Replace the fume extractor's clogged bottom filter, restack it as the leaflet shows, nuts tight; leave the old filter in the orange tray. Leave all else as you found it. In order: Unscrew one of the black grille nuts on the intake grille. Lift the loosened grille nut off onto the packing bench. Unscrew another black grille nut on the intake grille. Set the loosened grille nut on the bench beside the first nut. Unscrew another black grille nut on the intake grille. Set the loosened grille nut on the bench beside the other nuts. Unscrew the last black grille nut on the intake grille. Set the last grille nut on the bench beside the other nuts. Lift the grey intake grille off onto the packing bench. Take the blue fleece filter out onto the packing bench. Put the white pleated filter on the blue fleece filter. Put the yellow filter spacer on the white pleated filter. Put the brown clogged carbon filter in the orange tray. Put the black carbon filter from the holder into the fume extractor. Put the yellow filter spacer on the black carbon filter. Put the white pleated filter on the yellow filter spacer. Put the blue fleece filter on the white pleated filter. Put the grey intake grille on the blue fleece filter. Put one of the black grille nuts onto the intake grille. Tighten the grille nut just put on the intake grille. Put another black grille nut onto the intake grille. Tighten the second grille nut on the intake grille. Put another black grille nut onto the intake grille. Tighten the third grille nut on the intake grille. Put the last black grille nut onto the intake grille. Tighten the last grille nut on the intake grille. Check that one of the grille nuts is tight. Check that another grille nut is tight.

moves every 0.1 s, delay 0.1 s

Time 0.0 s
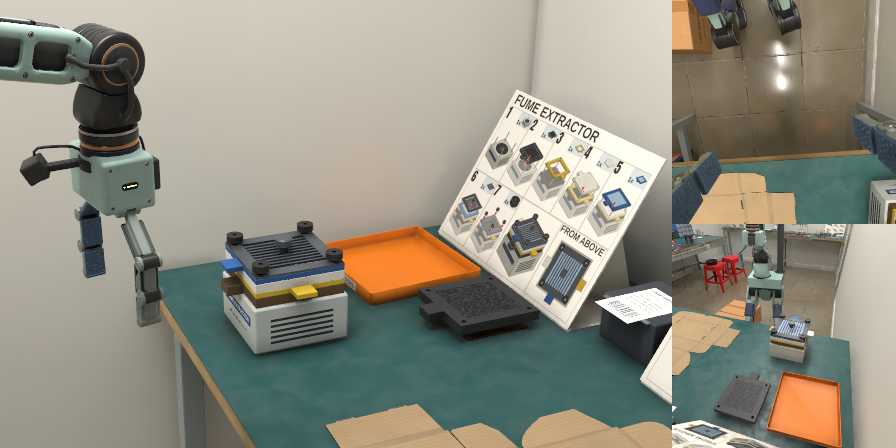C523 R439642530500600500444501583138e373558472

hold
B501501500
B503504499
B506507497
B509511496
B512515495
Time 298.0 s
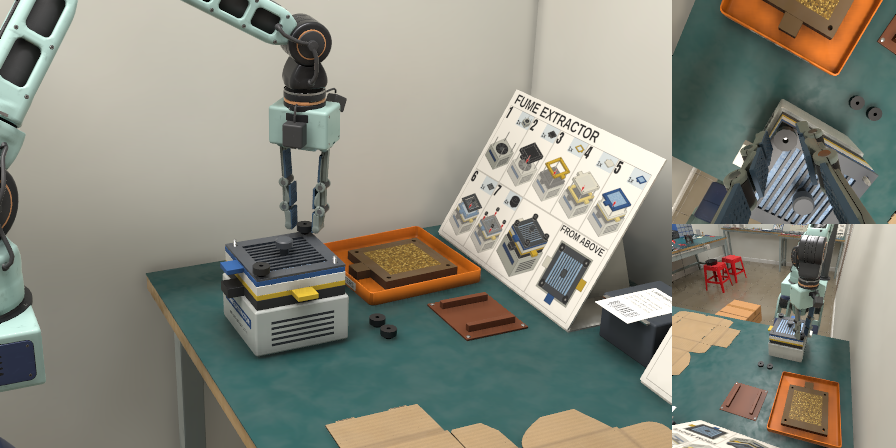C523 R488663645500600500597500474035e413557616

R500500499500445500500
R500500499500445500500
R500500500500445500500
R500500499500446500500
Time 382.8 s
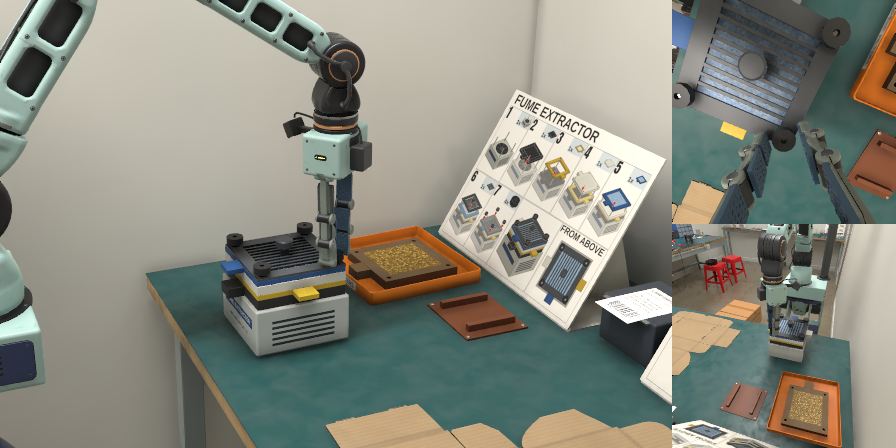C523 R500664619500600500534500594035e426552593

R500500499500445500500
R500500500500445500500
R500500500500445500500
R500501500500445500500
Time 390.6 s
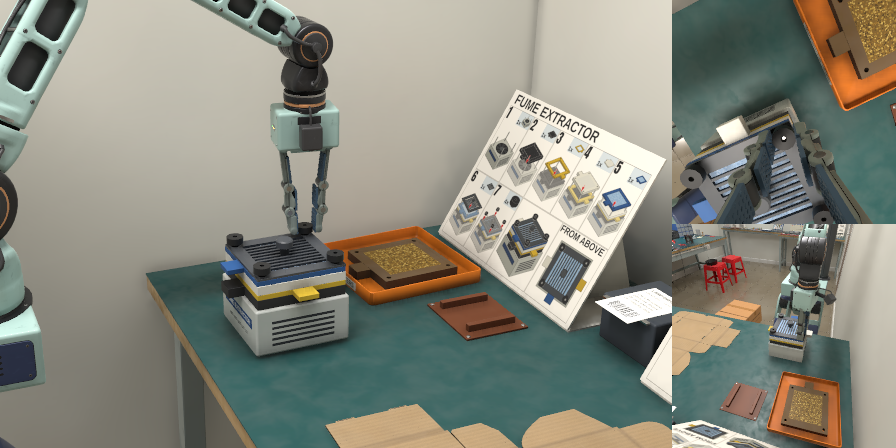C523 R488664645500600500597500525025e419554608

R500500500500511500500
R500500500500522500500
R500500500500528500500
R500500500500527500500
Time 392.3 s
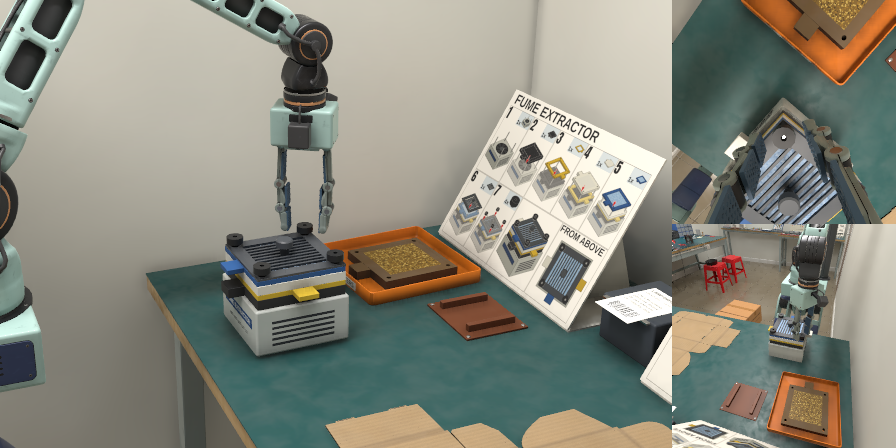C523 R488663645500600500599500483047e417554610

R493481481500497500500
R488485469500495500500
R485490459500493500500
R483494456500492500500
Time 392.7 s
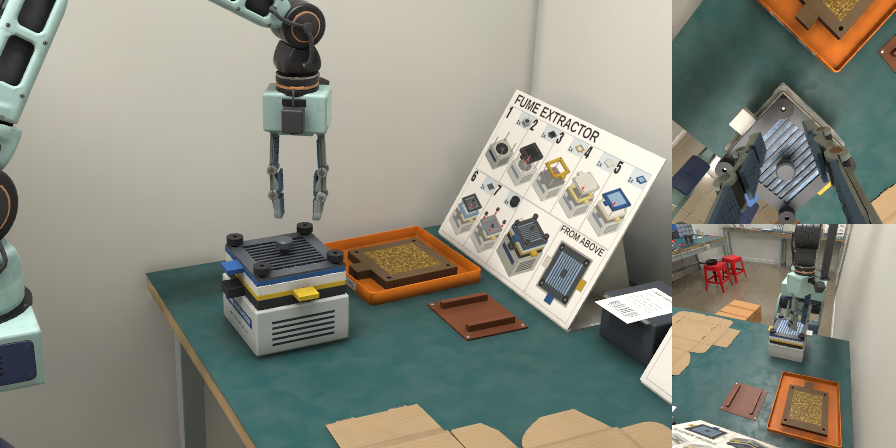C523 R485655636500600500599500489046e412549602

R483496456500492501500
R483498456499492501500
R485501459499492501500
R488508467499494500500
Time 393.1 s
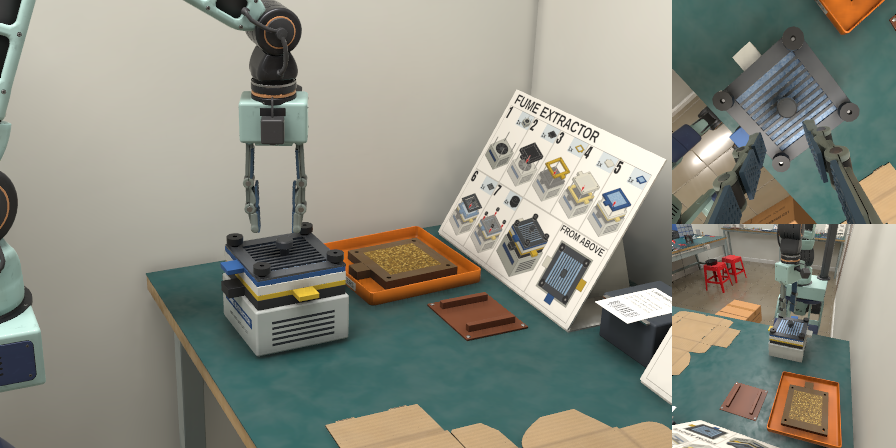C523 R477653617500600501600499501046e404542589

R492513477
R496513489500499501500
R499509497
R500505500499500500500
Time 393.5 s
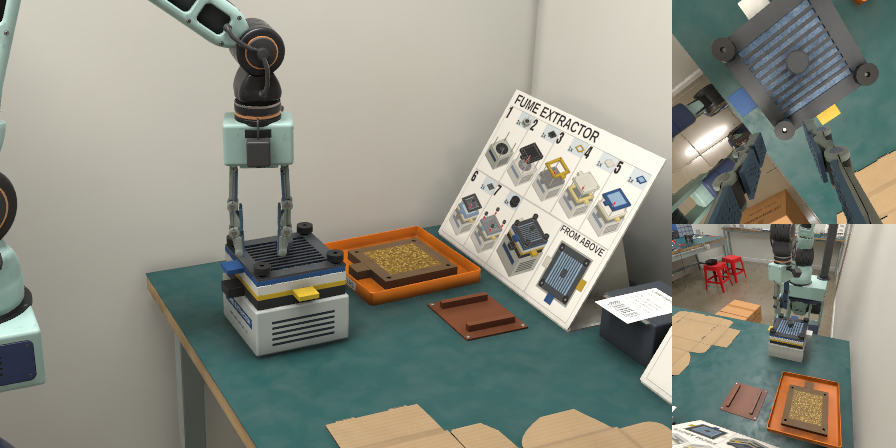C523 R473657606500600501600500507046e402540584

hold
hold
R500500500
R500501500
R500507500
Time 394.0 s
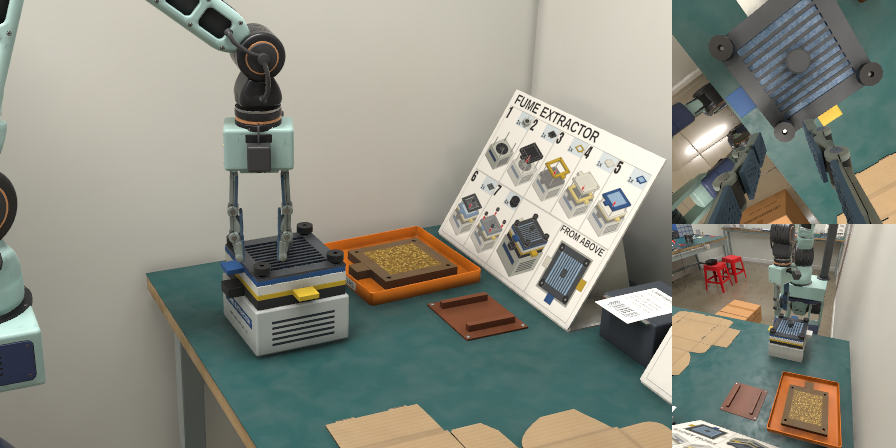C523 R473659606500600500600500507046e402540585

R501513500
R501513500
R501509500
hold
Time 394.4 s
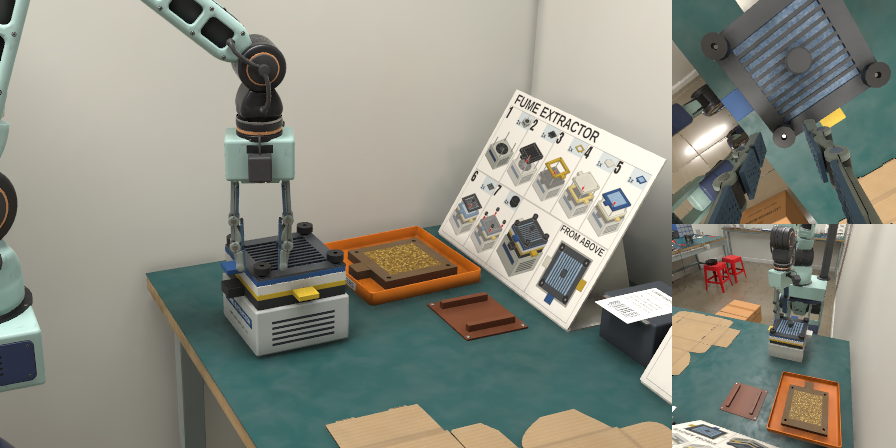C523 R474663606500600500600500507046e405541587

R500501500
R499500500500500500468
hold
R500500500
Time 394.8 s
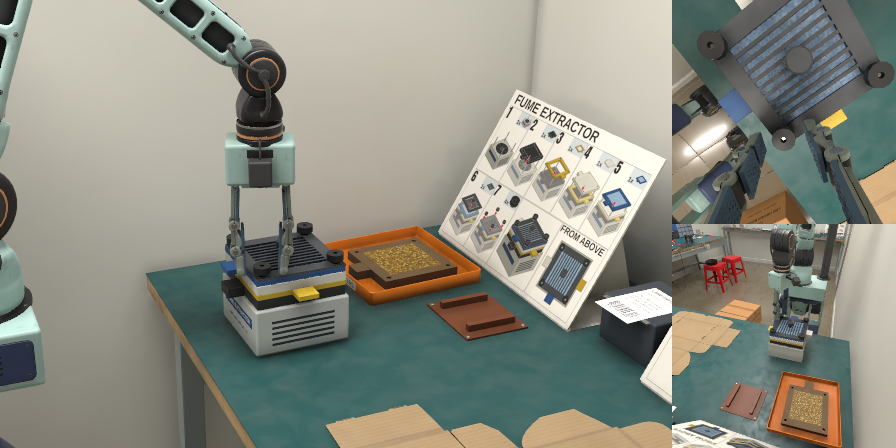C523 R474664606500600500600500507045e405542587

hold
hold
hold
R500500500500502500500
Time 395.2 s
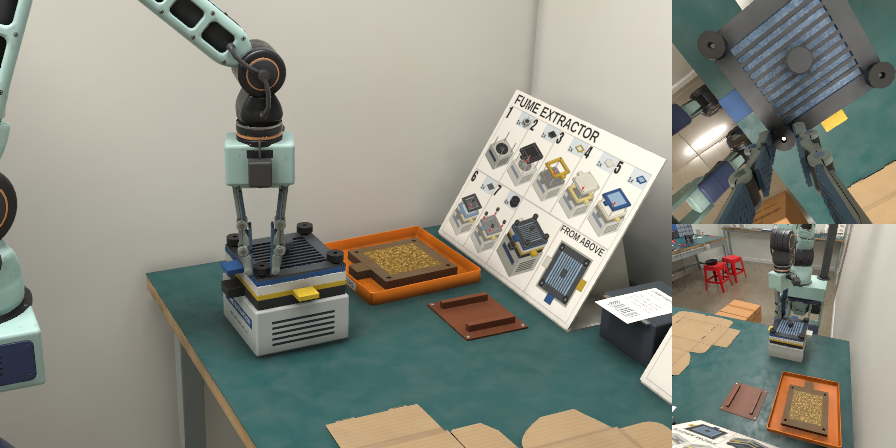C523 R474664606500600500600500507024e405542588

R500500500500513500500
R500500500500524500500
R500500500500529500500
R500500500500527500500
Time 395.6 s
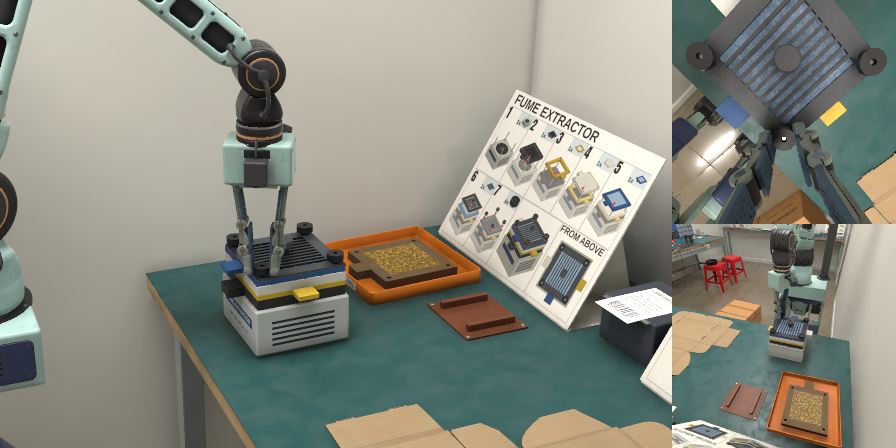C523 R474664606500600500599500488023e405542588

R500500500500518500500
hold
hold
R500500500500501500523
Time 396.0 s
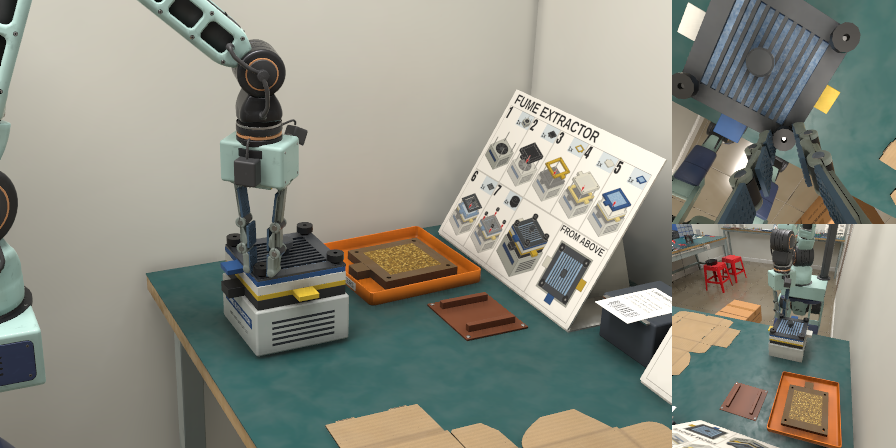C523 R474664606500600500593500464023e405542589

hold
hold
hold
hold
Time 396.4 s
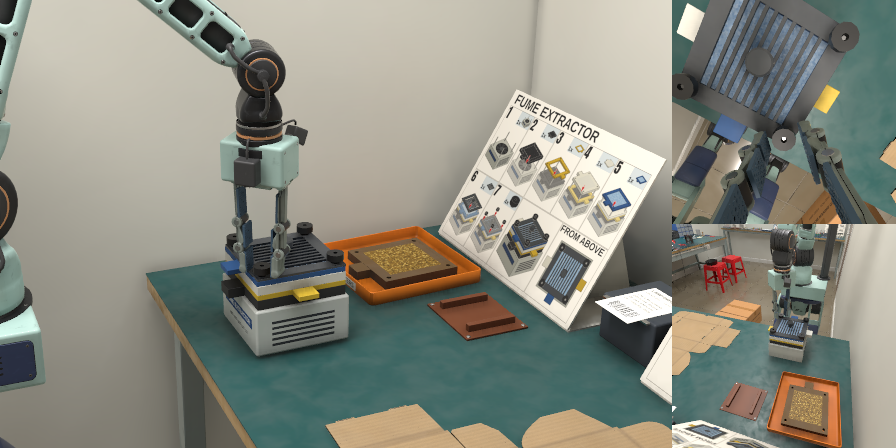C523 R474664606500600500593500463042e405542589

hold
R500497500
R500484500
R499469499
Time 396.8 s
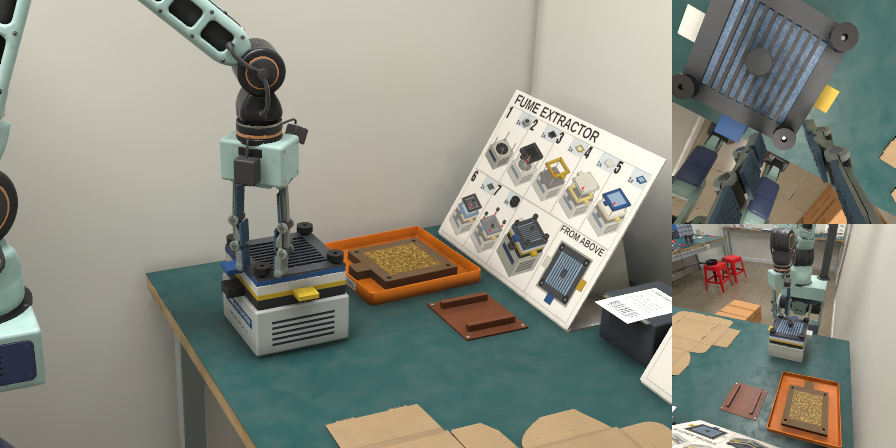C523 R473663606500600500593500463046e404542589

R492458496
R482455493
R468464487500500501500
R457475481
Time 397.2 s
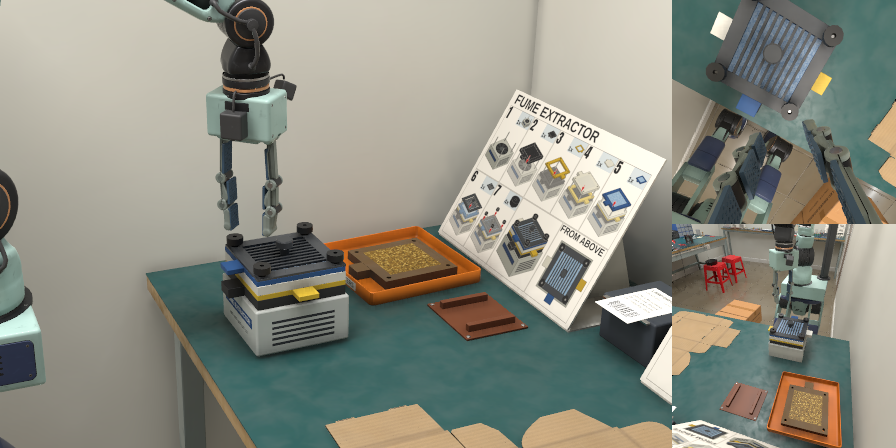C523 R468645604501600500593499463046e395538578

R451484479
R450488479500500501500
R458491483
R468494487e478508468
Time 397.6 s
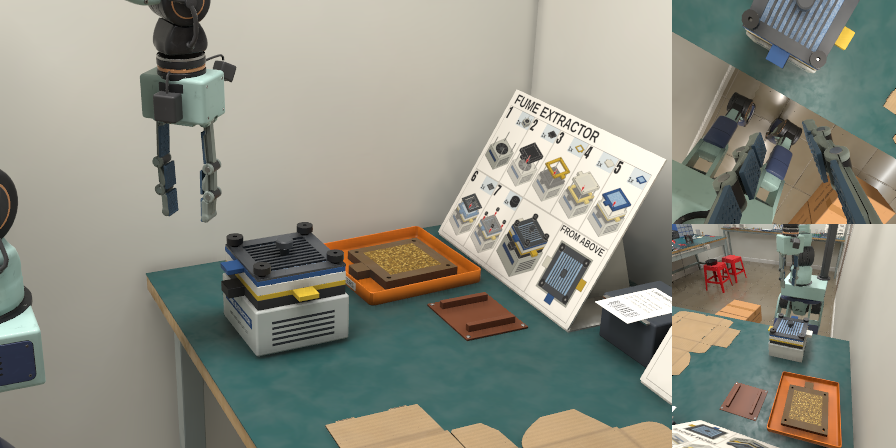C523 R448638595501600501593499463046e378538555

R483497493
R495500498
hold
hold
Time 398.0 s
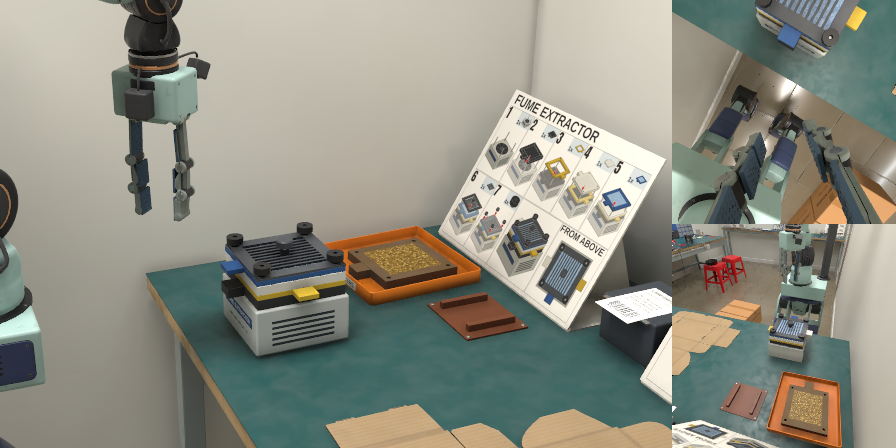C523 R441636593501600500593500463046e371540546

hold
hold
hold
hold
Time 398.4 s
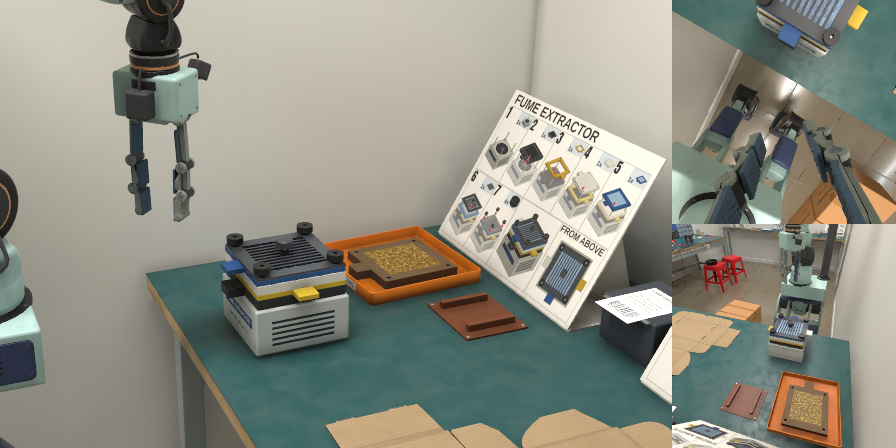C523 R441637593500600500593500463046e371540546

hold
hold
hold
hold
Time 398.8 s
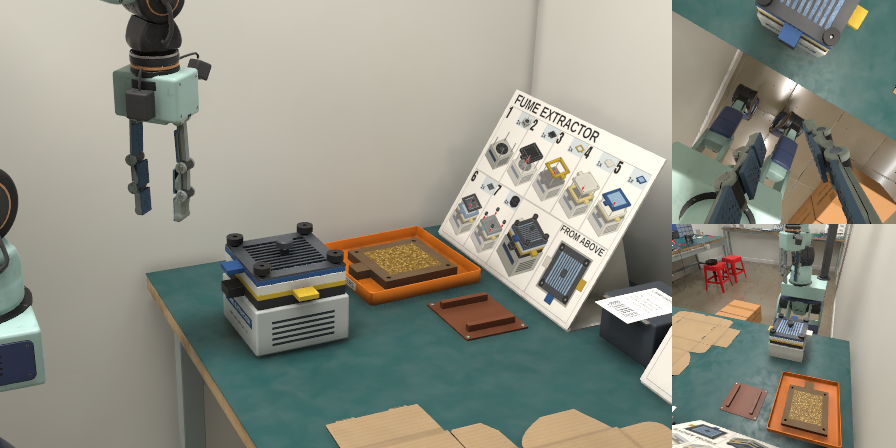C523 R441637593500600500593500463046e371540547

done
